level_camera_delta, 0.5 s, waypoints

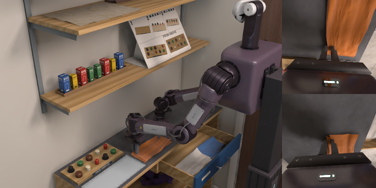R 84 1131 1675, -8 99 -10, 76 0 -65, 12. L -46 1132 1527, 0 100 0, 76 0 -65, 13. Base. Camera 1966, -1 45 89, 100 1 0

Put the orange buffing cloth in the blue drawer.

R505502496500500500494 L504501496500500500494 B500500500
